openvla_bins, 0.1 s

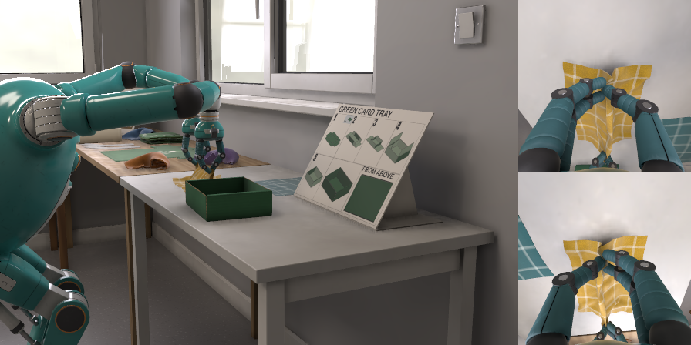R -152 -14 1862, 0 99 17, -94 6 -33, 0, tips 0 -7 146, 12 5 147, -12 4 147. L -214 -41 2040, 1 99 17, 96 -5 26, 0, tips 0 5 144, 12 -6 145, -12 -6 145. Base. Camera 365, -1 -99 -17

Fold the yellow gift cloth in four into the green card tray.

130 124 127 128 126 128 1 128 128 128 128 128 128 128 128 128 129 123 128 128 125 128 0 128 128 128 128 128 128 128 128 128 128 128 128
